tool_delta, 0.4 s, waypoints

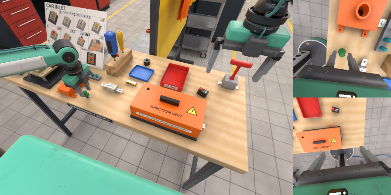R 236 256 304, 0 100 0, 95 0 -32, 110. L -289 495 449, 0 100 0, 39 0 92, 35. Base. Camera 546, 0 77 64, 100 0 0

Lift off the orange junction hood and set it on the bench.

R500500500500500500500 L466511437500500499486 B500500500
